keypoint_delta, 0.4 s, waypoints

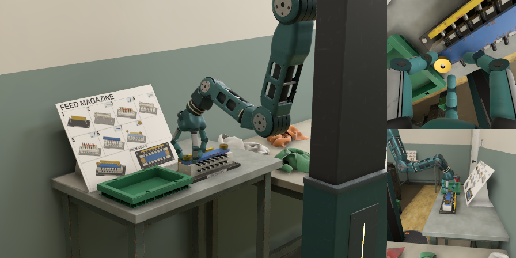R -9 629 1948, 0 100 0, 95 0 -31, 48, tips 0 -35 153, 27 16 152, -27 15 152. Base. Camera 707, 0 27 96, 100 0 0

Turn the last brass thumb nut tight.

R529499501503500499495500502t500504499i499500500m500500500 B500500500
